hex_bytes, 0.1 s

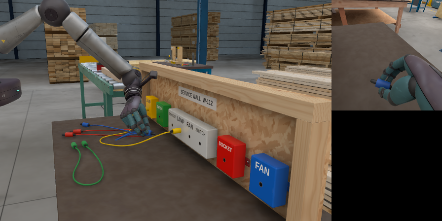R -69 303 974, 45 85 -26, -39 -7 -92, 13, tips 16 32 124, 24 60 125, 6 62 125, -10 42 56, -22 41 51. Base. Camera 412, 0 23 97, 100 0 0

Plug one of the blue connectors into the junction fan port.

85E7D883087F80A748FFF8008008008008008008008008007F480A7F6800800800800800800
